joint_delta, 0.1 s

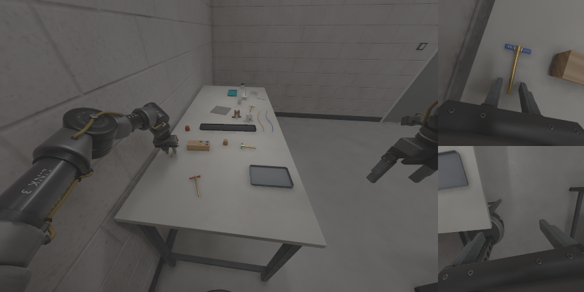R joints -14 128 16 116 -71 32 132, 395 -487 1057, 0 0 -100, 0 -100 0, 110. L joints 95 13 -124 45 -55 16 132, 755 262 846, 30 0 -95, 1 -100 0, 34. Torso joints 668. Base. Camera 136 -1 1376, 78 0 -62, -1 -100 0

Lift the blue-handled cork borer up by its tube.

R501500500500500500500500 L489500502497506493499500
